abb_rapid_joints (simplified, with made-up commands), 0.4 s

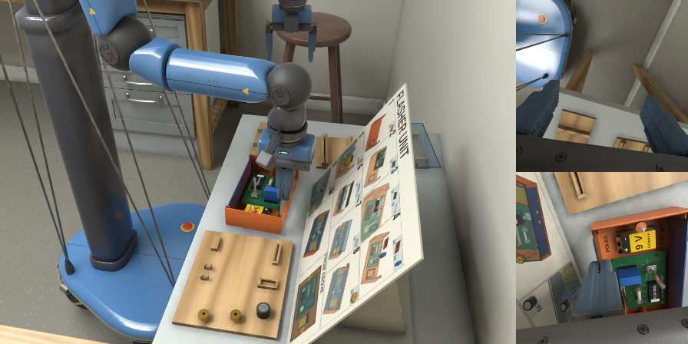R joints 14 6 88 0 -94 -99, 463 -312 76, 0 0 -100, -100 9 0, 1. L joints -12 -2 108 0 -106 -71, 412 147 137, 0 0 -100, 99 13 0, 94. Torso joints 807. Base. Camera 542 -1037 695, -14 77 -62, 98 18 0
T_ROB_R: MoveAbsJ [14.2,6.2,87.8,0.2,-94.1,-99.3], v10, fine, tool0;
T_ROB_R: g_MoveTo 0.6;
T_ROB_L: MoveAbsJ [-11.7,-1.9,108.0,-0.1,-106.4,-70.8], v10, fine, tool0;
T_ROB_L: g_MoveTo 93.9;
Set_torso [807.3];
Set_base [0.0,0.0,0.0];

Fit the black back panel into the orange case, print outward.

T_ROB_R: MoveAbsJ [14.2,6.3,85.9,0.2,-92.3,-99.3], v30, fine, tool0;
T_ROB_R: g_MoveTo 0.0;
Set_base [0.1,0.1,0.0];
